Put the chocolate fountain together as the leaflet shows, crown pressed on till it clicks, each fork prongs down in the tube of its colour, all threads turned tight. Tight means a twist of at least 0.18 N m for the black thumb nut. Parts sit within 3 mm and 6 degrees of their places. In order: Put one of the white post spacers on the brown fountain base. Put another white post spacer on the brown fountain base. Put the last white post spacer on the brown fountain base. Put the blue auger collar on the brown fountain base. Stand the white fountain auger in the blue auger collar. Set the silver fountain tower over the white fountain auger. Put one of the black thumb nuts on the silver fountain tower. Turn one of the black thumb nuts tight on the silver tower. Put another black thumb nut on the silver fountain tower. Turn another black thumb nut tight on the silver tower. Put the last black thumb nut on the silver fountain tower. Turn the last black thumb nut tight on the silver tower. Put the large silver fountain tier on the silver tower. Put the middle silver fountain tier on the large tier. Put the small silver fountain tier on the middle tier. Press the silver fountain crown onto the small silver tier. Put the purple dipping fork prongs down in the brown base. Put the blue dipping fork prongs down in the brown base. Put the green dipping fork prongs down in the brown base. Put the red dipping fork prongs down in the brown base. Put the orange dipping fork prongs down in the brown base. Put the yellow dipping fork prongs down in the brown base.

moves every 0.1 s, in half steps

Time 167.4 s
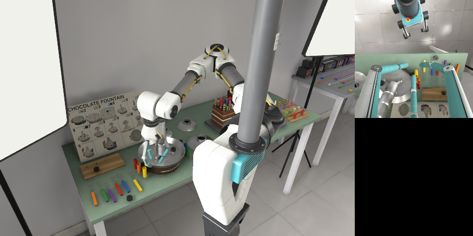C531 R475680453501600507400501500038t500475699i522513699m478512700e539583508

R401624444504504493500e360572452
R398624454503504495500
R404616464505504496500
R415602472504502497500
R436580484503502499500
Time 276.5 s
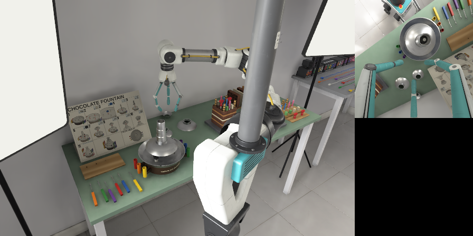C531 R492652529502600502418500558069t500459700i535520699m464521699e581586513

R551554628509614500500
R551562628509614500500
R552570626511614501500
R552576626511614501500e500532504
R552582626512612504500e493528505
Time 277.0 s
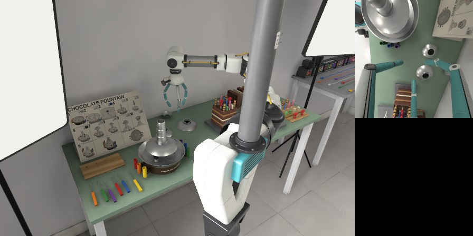C531 R503667557505600505490495599069t500459700i535520699m464521699e584592514

R552588626512612504500
R551594625513610505500
R548600621513608505500
R546608616515604506500
R544612608513596505500e435552503
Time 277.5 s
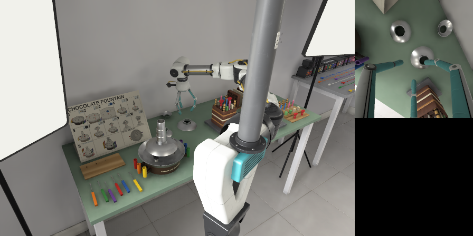C531 R514689584508599508565489575069t500459700i535520699m464521699e577601515

R537610586513578505500
R527602564510560503500
R516580538508538502500
R508556518506520501500
R503528504
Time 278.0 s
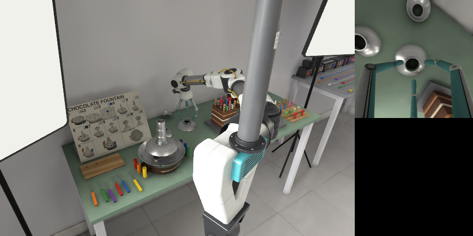C531 R519708596509599510587487547069t500459700i535520699m464521699e565611515

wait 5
R500496496
hold
hold
hold
hold
R501494494
hold
hold
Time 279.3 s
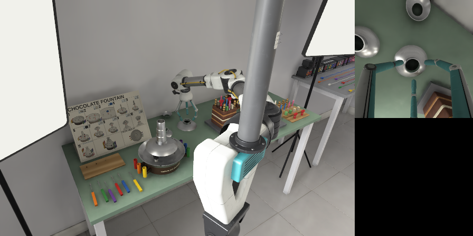C531 R519709596509599511588487547069t500459700i535520699m464521699e565612515

hold
R500502496
R500510496
R499522493499500502500
R499528493
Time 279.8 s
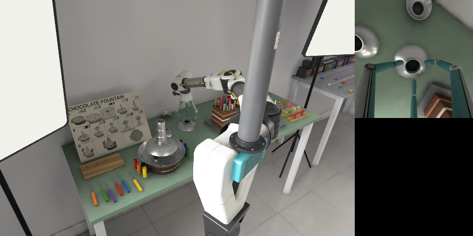C531 R519711596509599511588487547069t500459700i535520699m464521699e565613515

R499526493
R498520495t500503500i498499500m502499500
R498512495t500508500i493496500m507496500
R500508496t500502500i498499500m502499500
Rt500507499i491495499m509495499
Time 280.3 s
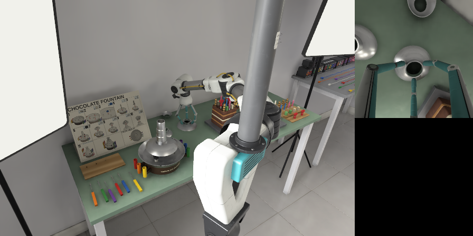C531 R519716596508599510588488547060t500464699i531518699m469518699e563615515

Rt500504500i498498500m502499500
Ri497498500m504498500
Rt500502500i497498500m503498500
Rt500508498i488493497m511493497
Rt500514496i480488495m518489495
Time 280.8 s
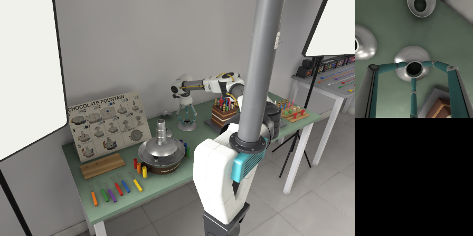C531 R519716596508599510588488547050t500470698i528517699m473515699e563616515

Rt500515496i479487494m520489494
Rt500513497
R501494494
R500486496
R502476496i479489494
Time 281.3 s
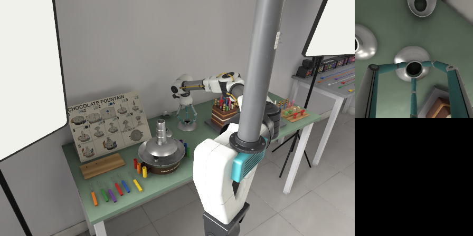C531 R519715596508599510588488547048t500471698i528516699m474515699e563615515

R502464496
R499446488e510472503
R493420476500498500500
R485392456500492500500
R477372433500488500500
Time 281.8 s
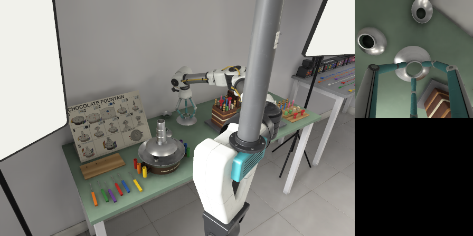C531 R517701592508599511586488549048t500471698i527516699m474515699e570608515

R471364411500484500500
R462364398500480500500
R458370389498478499500e546448491
R455374382498478499500e532450492
R455380378498476499500e525452491
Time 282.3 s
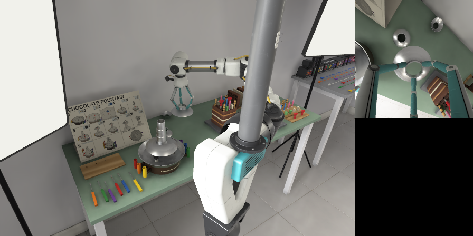C531 R509673570506599513578487561048t500471698i527516699m474515699e583596514

R453384372497476501500
R452390370497474501500
R451394369498474499500
R448400365498474499500
R446406360498474499500e480460496
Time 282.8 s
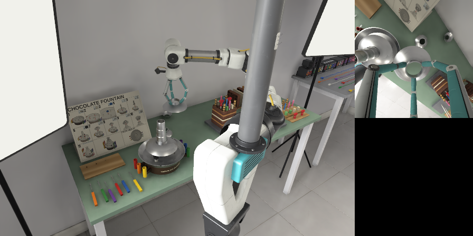C531 R498651543504599513565488575048t500471698i527516699m474515699e585587512

R446414357498472499500e473454495
R443422353500472500500i479490494m520490494e464454494
R446444357498472499500e457462495
R451470369498474499500e459472496
R461500392498478499500
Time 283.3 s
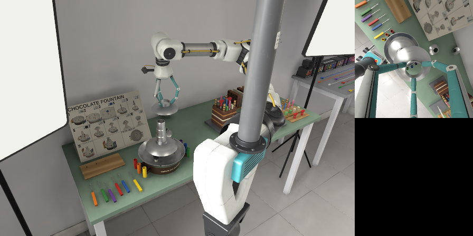C531 R487638516501599514550487586048t500471698i527516699m474515699e577578511

R470530420500484500500
R481546447500490500500
R489548469
R497534485
R499518493
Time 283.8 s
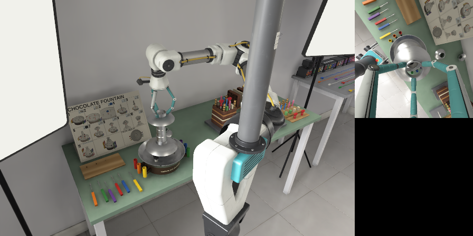C531 R483647505501599514543487589048t500471698i527516699m474515699e572580512

hold
Rt500511498m521491494
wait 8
R499498497
hold
hold
hold
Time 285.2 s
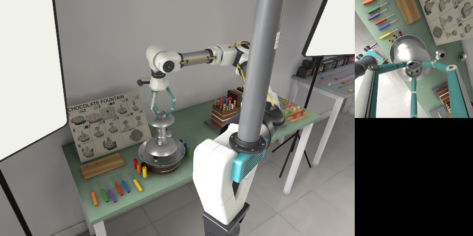C531 R482648505500599514543487589048t500471698i527516699m474515699e572580512

R498506495
R499518493498500499500i478491494
R499538493
R498556495
R500570496
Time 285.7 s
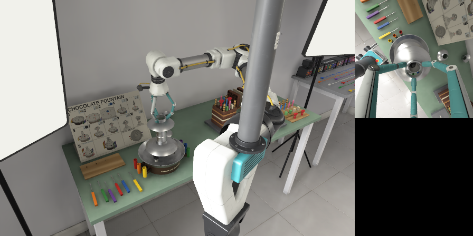C531 R482655504501599513543488590048t500471698i527517699m474515699e571583513

R500574496e503530506
R500574496
R500572496
R500560496
R500548496
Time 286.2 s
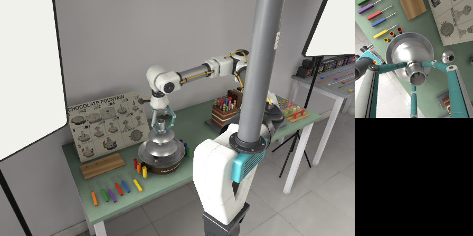C531 R482671504501599513543488589048t500471698i527517699m474515699e570589514

R500534496
R500526496t500508499i484492496m516493496
R499516497t500503500i494497499m506498499
Rt500499500i501500500m499500500
Ri501501500m499501500
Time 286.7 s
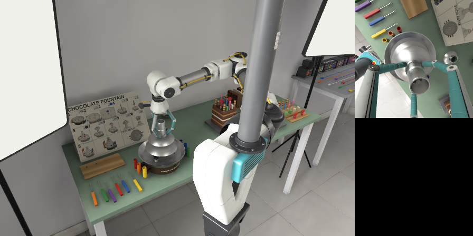C531 R482675504501599513543488589051t500470699i528518699m472516699e570592515

Rt500498500i501501500m499501500
Rt500498500i501501500m498501500
Rt500494500i504502500m496502500
Rt500493500i504501500
R502498496
R502492496t500498501m499501501
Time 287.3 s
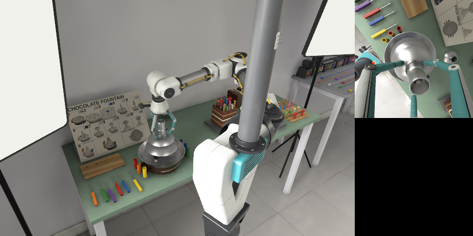C531 R482676504501599513543488589063t500462699i533519699m468519699e570592515

R500480496
R499458497
R499434497e509472496
R499414497e508460493
R499402497
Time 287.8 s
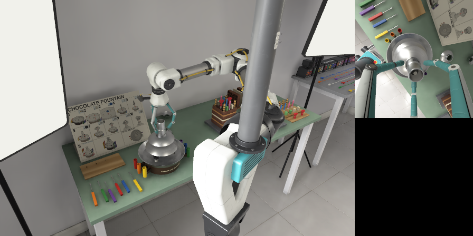C531 R482664504501599513543488589063t500462699i533519699m467519700e571588514

R501400498
R501398503
R502410517
R501430532497502501500
R502462556496502500500
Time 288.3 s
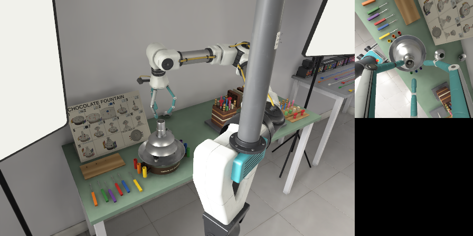C531 R482647507500599513543488589063t500462699i533519699m467519700e572580512

R502496581496504500500e515508501
R502532601496506500500
R502562617495506502500
R503584624495506502500
R503598624495506502500
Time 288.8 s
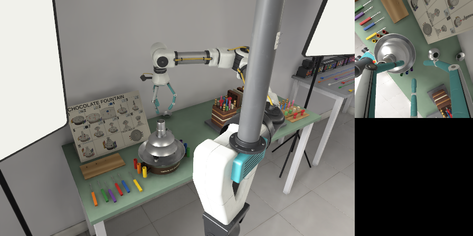C531 R483656531500600507547494588063t500462699i533519699m467519700e574586513

R503608620496506500500
R502614615496506500500e471546507
R502618610497504501500
R502620606496504503500
R503624599496504503500
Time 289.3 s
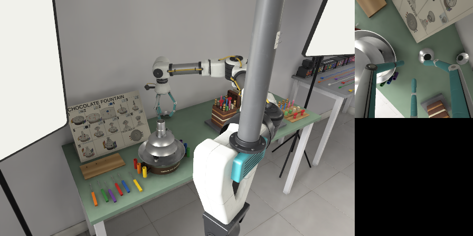C531 R483682556501600502550498586063t500462699i533519699m467519700e567596515

R502628597497504501500
R502624585499504502500
R502612567499504502500e430566491
R502590547e439554490
R500564525e456536490
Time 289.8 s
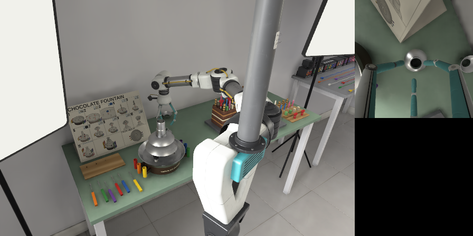C531 R484706572500600499553501585063t500462699i533519699m467519700e553610514

R499536511e472528494
R499516502e484516496
hold
R502498496
hold
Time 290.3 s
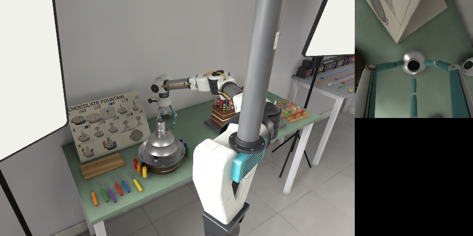C531 R483710573500600500553500585063t500462699i533519699m467519700e550613513

hold
hold
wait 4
R498510495
R498522495
R498532495501502498500
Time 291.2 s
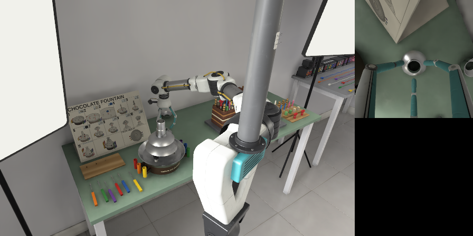C531 R483713573500600500553500585063t500462699i533519699m467519700e550613513

R499532497t500503500i498499501m503498500
R499522497t500508500i493496501m507495500
R500512496t500501500i499499500m502499500
Rt500506499i492495498m508495498
Rt500503500i497498500m503499500
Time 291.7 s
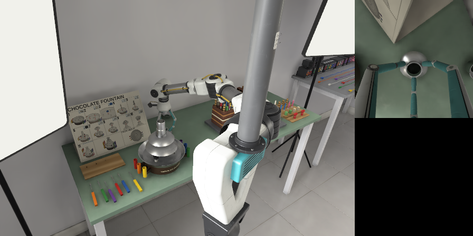C531 R483717573501600500553500585049t500468699i526515699m474515699e548616512

Rt500505500i496498500m504498500
Rt500500501i500500501m500500501
Rt500506499i492495498m509495498
Rt500512496i484490495m516490495
Rt500516495i480488493m520488493
hold
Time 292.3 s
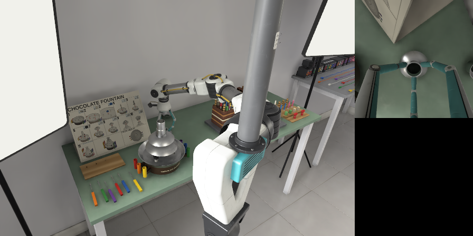C531 R483717573500600500553500585042t500472698i524514699m477514699e548616512

R500492496
R500486496
R500476496
R502468496
R500448496
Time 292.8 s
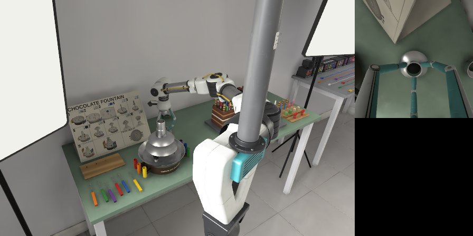C531 R483715573500600500553500584042t500472698i524514699m477514699e549615513

R499424493
R500392484500498500500e523450508
R501366473e535436507
R501350457500498500500e539426508
R502346442500498500500e547430505
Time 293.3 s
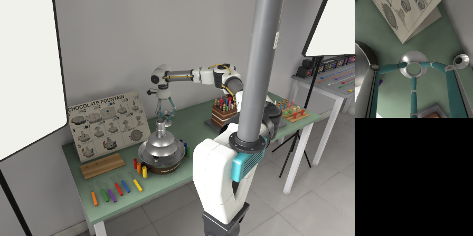C531 R483692570500600501553499585042t500472698i524514699m477514699e557603515

R501350428500496500500
R499356413498496499500
R499364402498496499500e541442495
R499372393498494499500e538444493
R498382381498494499500
